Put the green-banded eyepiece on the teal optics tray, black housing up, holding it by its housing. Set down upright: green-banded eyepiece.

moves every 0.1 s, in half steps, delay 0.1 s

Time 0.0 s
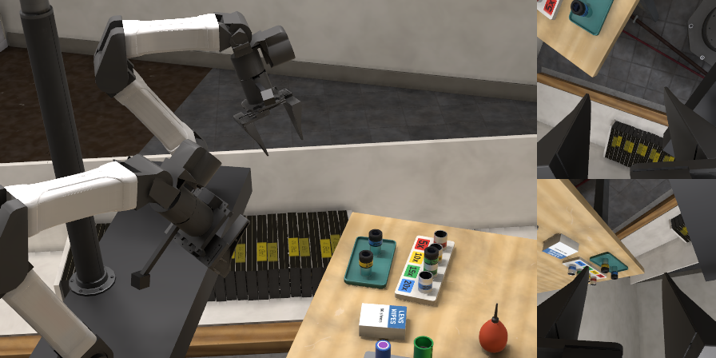C533 R468740549535585540431495572075 L499733639532593485410525464075

hold
L506498499502508498500
L534494491513534492500
L582490479531580483500
L645496455552634470500
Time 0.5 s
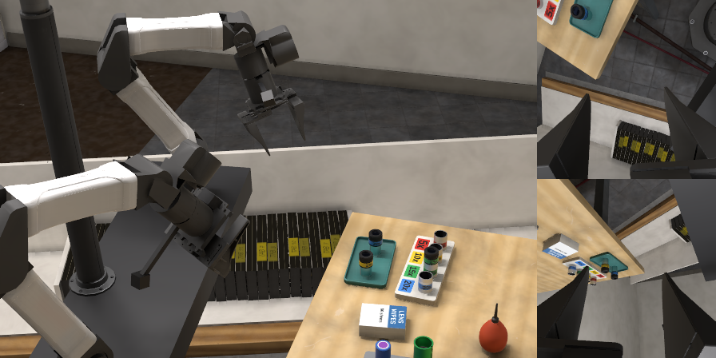C533 R468740549535585540431495572075 L502733638532593485407528476075

L701526421568678458500
L737572379581706448500
L738618336586712445500
L706648309583696449500
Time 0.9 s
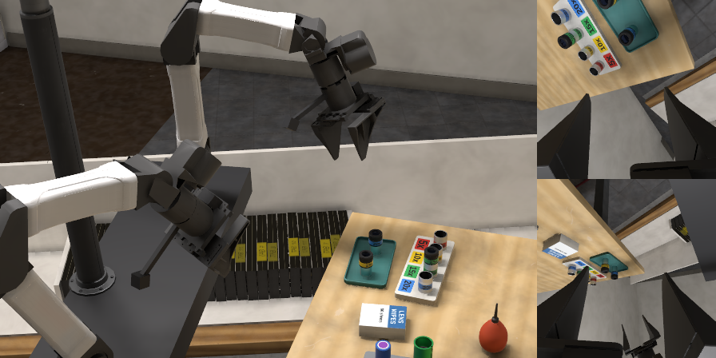C533 R468740549535585540431495572075 L537738624542589484448538577075

L650650314572662459500
L589620352551614472500
L540572413529564486500
L511530459
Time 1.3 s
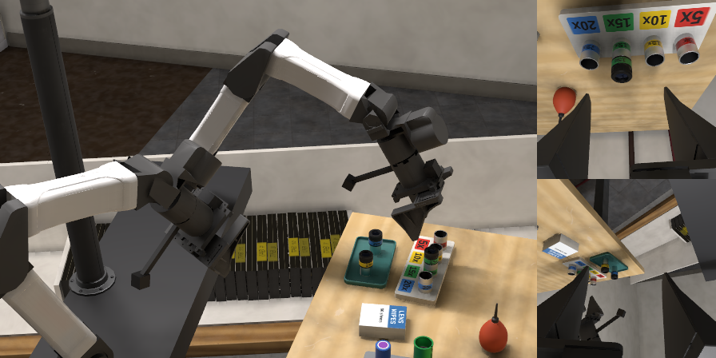C533 R468740549535585540431495572075 L562760596548585478537503593075

hold
hold
L516516503499502496489
L525534508497502495479
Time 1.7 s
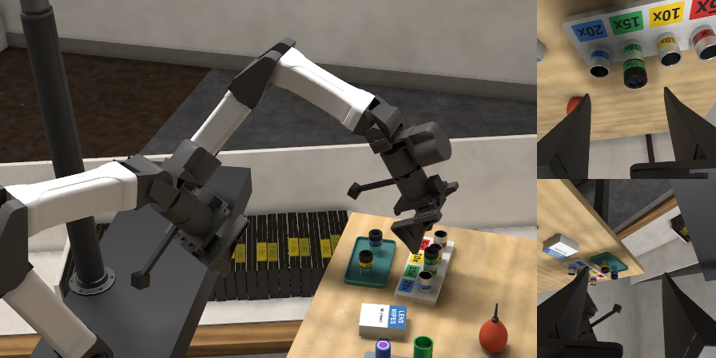C533 R468740549535585540431495572075 L563762593546586477543501590075

L529550507495500493500
L525558506495500495500
L518554501497500495500
L512544498
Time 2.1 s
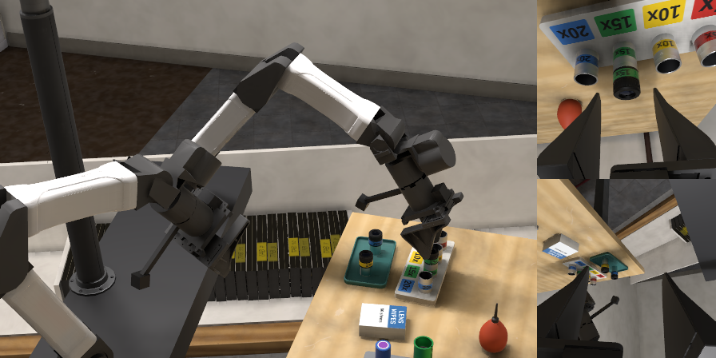C533 R468740549535585540431495572075 L568770593550583474543502590054

L506528501
hold
hold
hold
L500510502500502502460
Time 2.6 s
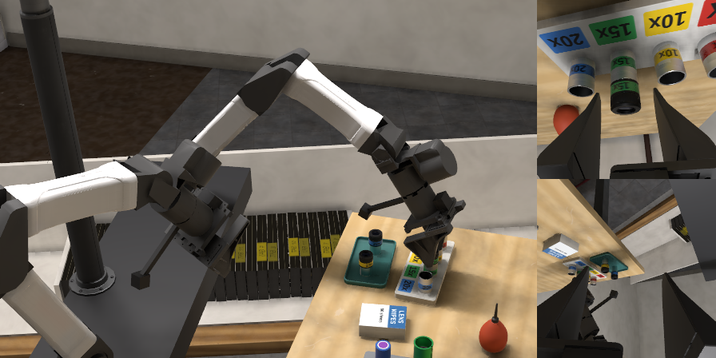C533 R468740549535585540431495572075 L569773593551582474543502590054

L500510502500502502460
L500508502500500502460
L500506502500500500473
hold
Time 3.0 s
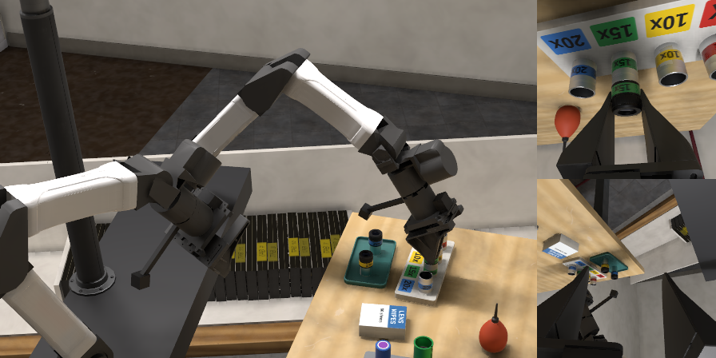C533 R468740549535585540431495572075 L569773593551582473544502590027

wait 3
L502484502
L504462501
L504444501
L500434502498498498500
L485434508498486498500
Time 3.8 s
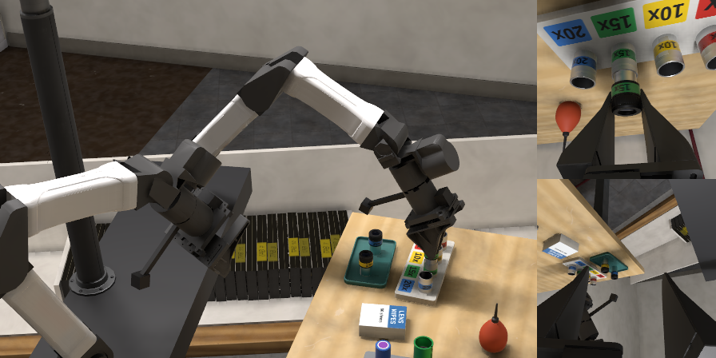C533 R468740549535585540431495572075 L569769593550583474544502590027

L469440515500470500500
L454458523500460500500
L441476525500456498500
L433494528500456500500
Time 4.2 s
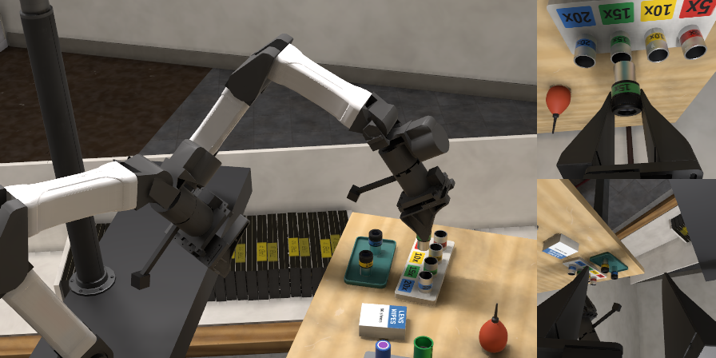C533 R468740549535585540431495572075 L564760595554582482528502596027

L432502529498456500500
L436504532498456498500
L436504534498456498500
L440504531498458498500
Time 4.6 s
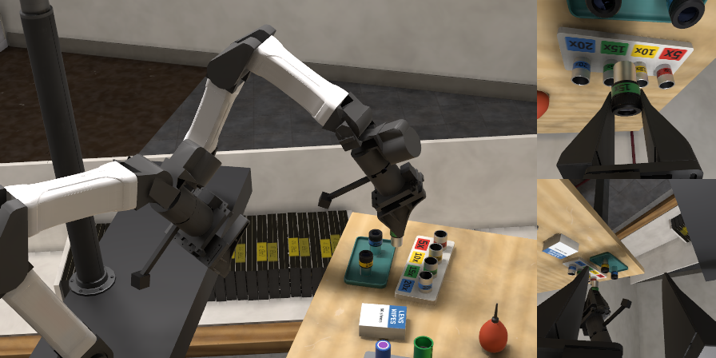C533 R468740549535585540431495572075 L553761600556583495505502600027

L449504526498464498500
L469502517500476498500
L484500510500488498500
hold
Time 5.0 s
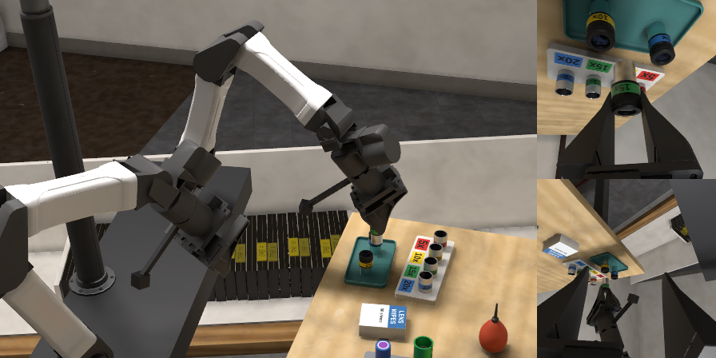C533 R468740549535585540431495572075 L544763605555583508483502598027

hold
L509516497498486498500
L517538497498472498500
L514560500498464498500
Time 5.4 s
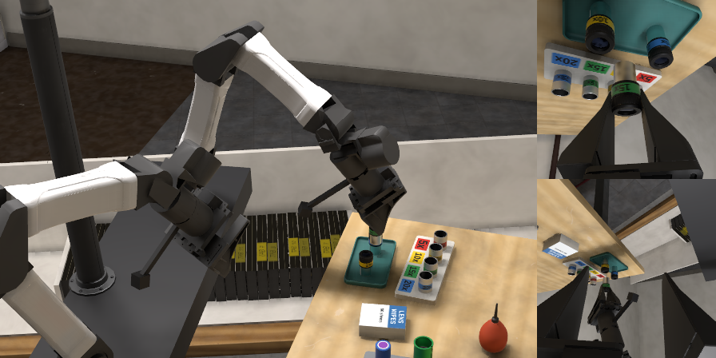C533 R468740549535585540431495572075 L544765605555583510478503597027

L510568502500464498500
L504560503500474498500
L500550502
L498538502500496500500
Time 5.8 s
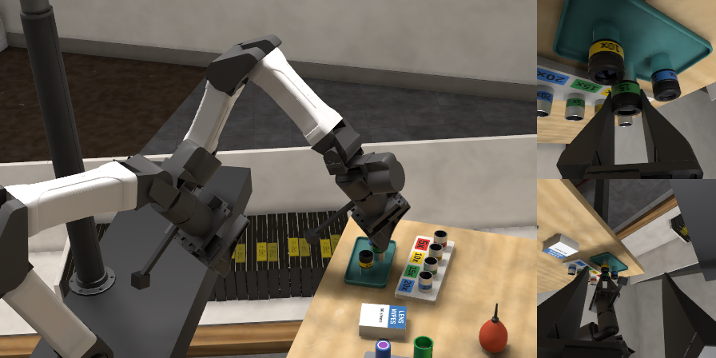C533 R468740549535585540431495572075 L545776606552583520460503592027

L498528502
hold
L498510498
hold
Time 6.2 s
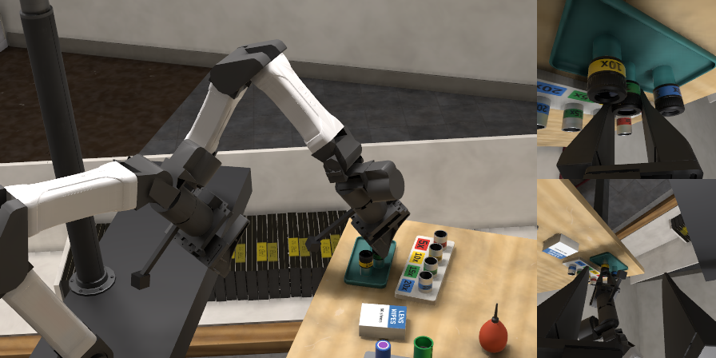C533 R468740549535585540431495572075 L545779606553583520460504591027

hold
L496510501502500502510
hold
hold
L498506502
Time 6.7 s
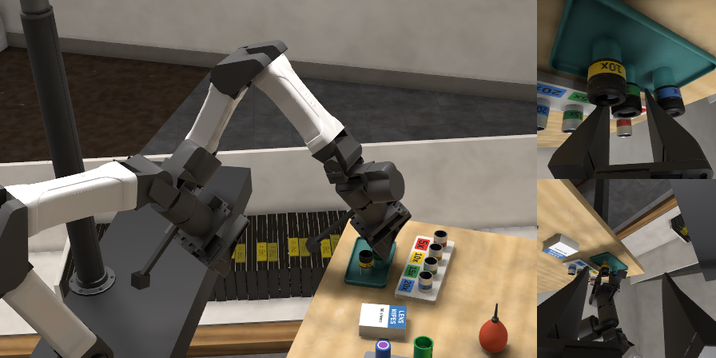C533 R468740549535585540431495572075 L545779606552583520460503591037

L498494500500500500500
L499472496500500498500
L497446495
L493424491499500496500
L486412486497500495523
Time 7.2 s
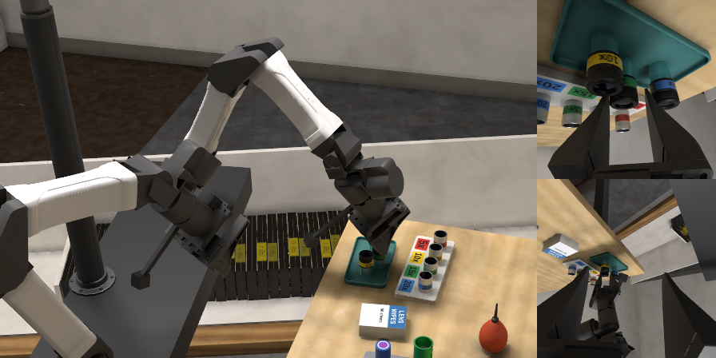C533 R468740549535585540431495572075 L544775606552583521459503591037

L476414484
L470424485
L470440487
L477458492
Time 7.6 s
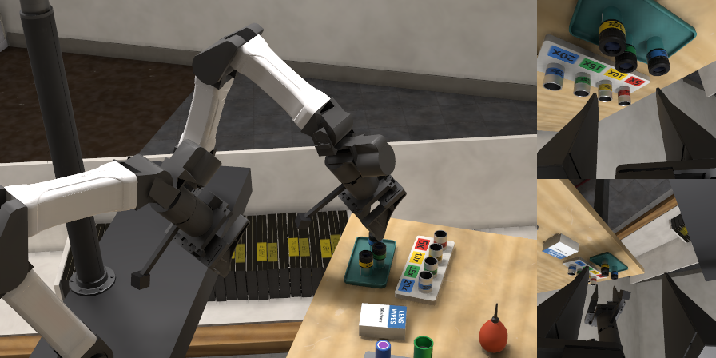C533 R468740549535585540431495572075 L540762603553582519460504591060

L488474496
hold
hold
hold
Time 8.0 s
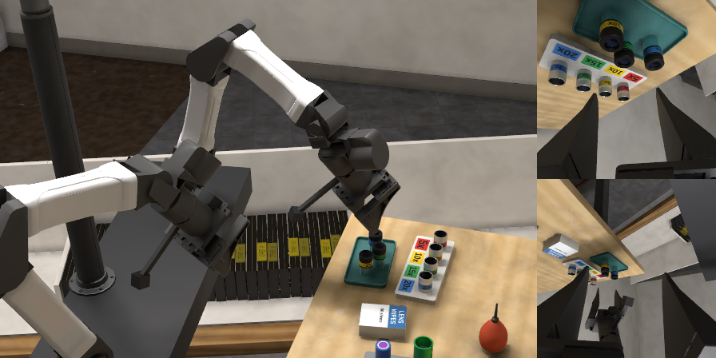C533 R468740549535585540431495572075 L537759603553583520460504591060

hold
hold
hold
hold
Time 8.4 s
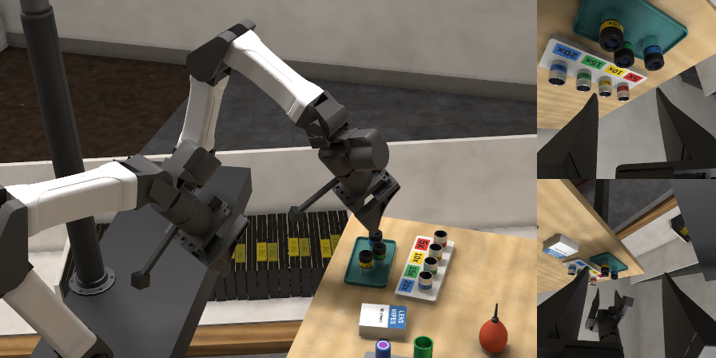C533 R468740549535585540431495572075 L537759603553583520460504591060

hold
hold
hold
hold
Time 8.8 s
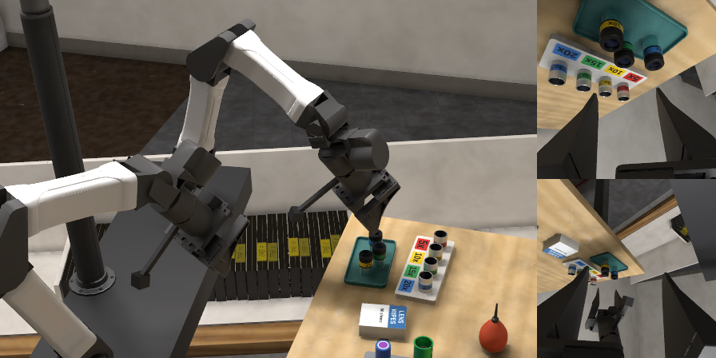C533 R468740549535585540431495572075 L537759603553583520460504591060

done
